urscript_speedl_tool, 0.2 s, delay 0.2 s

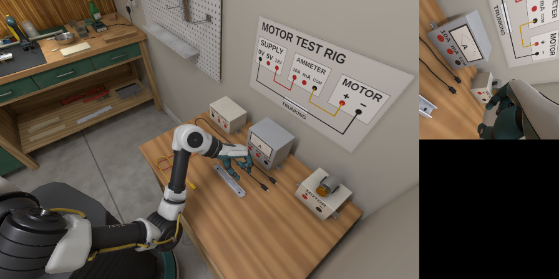R 92 587 352, 37 83 -43, 86 -12 50, 16, tips 15 25 124, 15 68 125, 6 43 75, -10 40 66, -21 39 59. Base. Camera 767, -2 76 65, 100 3 0

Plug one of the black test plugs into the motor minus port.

speedl(in_tool([0.003, -0.044, 0.069, 0.00, -0.20, -0.28]), a=5)
rq_move(214)
set_thumb([0.000, 0.000, 0.000])
set_index([0.000, 0.000, 0.000])
set_middle([0.000, 0.000, 0.000])
set_ring([0.000, 0.000, 0.000])
set_little([0.000, 0.000, 0.000])
set_base([0.000, 0.000, 0.00])
